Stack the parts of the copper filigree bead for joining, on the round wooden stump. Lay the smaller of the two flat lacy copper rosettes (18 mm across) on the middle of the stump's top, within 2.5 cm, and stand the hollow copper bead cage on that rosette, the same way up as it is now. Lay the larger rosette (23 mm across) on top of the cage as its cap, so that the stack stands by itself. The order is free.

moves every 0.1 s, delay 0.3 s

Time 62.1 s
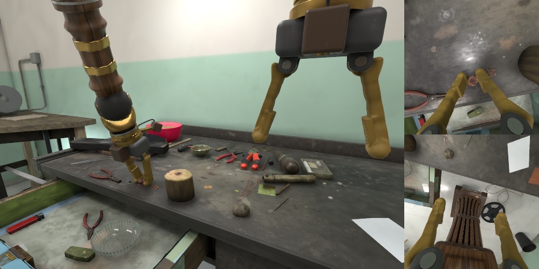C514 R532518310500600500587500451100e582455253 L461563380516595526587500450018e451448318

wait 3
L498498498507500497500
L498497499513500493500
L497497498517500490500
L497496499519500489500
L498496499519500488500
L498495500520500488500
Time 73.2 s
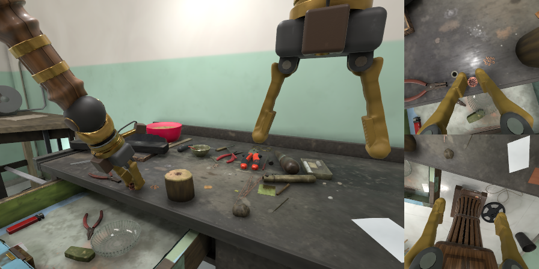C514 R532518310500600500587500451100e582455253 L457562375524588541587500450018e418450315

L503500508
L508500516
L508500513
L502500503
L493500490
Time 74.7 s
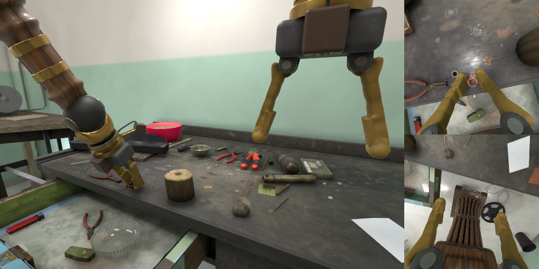C514 R531518310500600500587500451100e582455253 L457562375524588541587500450018e418450315

L499498501
L503498509
L508499515
L508500514
hold
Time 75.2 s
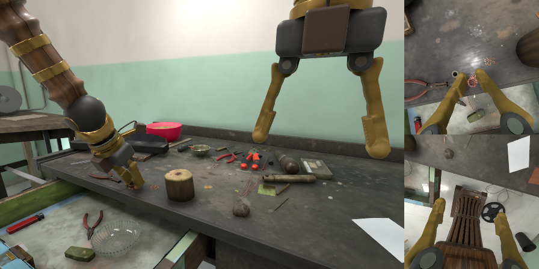C514 R532518310500600500587500451100e582455253 L457562376524588541587500450018e420449316

hold
hold
hold
hold
hold
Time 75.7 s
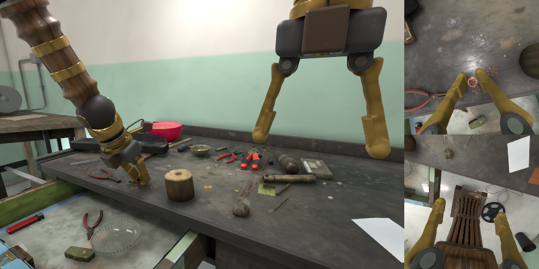C514 R531518310500600500587500451100e582455253 L460562380524588541587500450018e426449317

hold
L498499498
hold
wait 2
L498499499
hold
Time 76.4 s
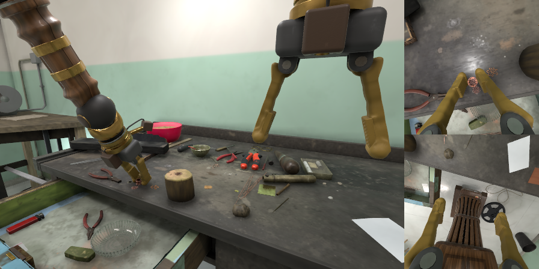C514 R532518310500600500587500451100e582455253 L460562381524588541587500450018e427449317

hold
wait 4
L497500496
hold
hold
hold
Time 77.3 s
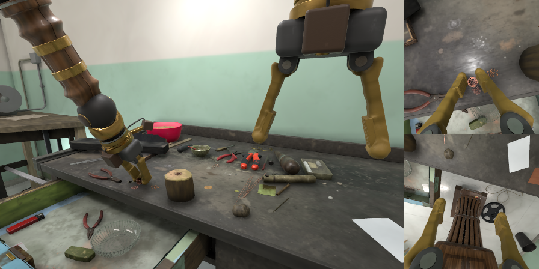C514 R532518310500600500587500451100e582455253 L460562381524588541587500450018e427449317

L498500498
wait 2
L499501497
L499503497
L498503495
L495502492
L491500486
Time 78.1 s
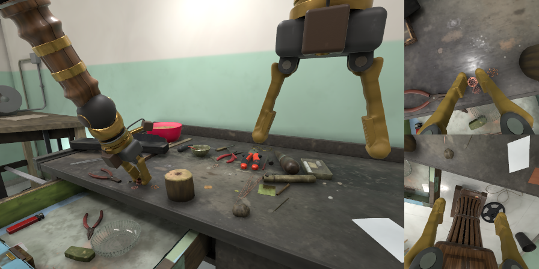C514 R532518310500600500587500451100e582455253 L460562381524588541587500450018e427449318

L488499481
L490500483
L493500489
hold
hold
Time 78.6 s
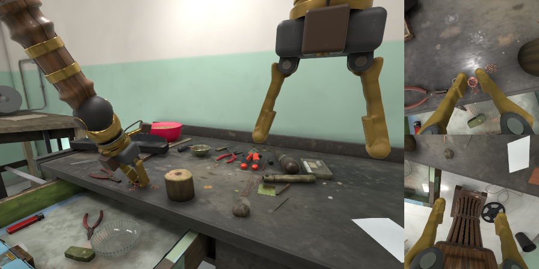C514 R531518310500600500587500451100e582455253 L459563378524588541587500450018e422450317

hold
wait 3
L497499496
L496499494
L495499493
L495500493
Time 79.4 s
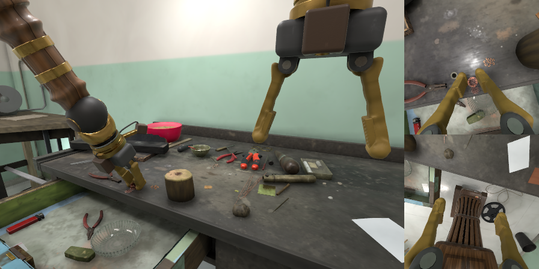C514 R532518310500600500587500451100e582455253 L458563376524588541587500450018e419450316

hold
hold
hold
hold
hold
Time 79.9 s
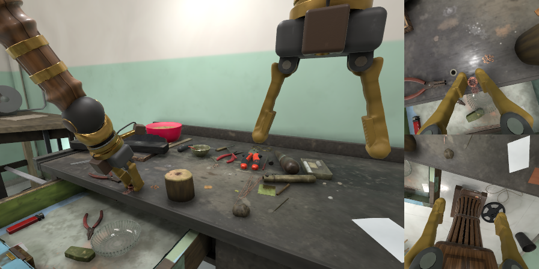C514 R532518310500600500587500451100e582455253 L457563374524588541587500450018e417450315

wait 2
L499498501
L501497506
L504497512
L506498516
L506500514
L505501511
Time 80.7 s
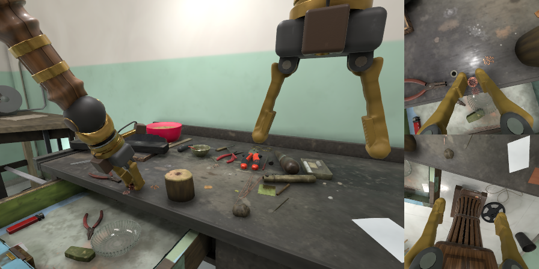C514 R532518310500600500587500451100e582455253 L458562376524588541587500450018e420449316

L502501506
L500501502500500500515
hold
hold
hold
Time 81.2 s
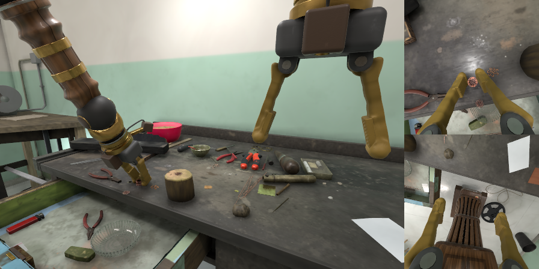C514 R531518310500600500587500451100e582455253 L460563381524588541587500450018e427450318

hold
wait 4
L497497498503506504500
L497494498506513507500
L497491497508519509500
L497489496508521510500
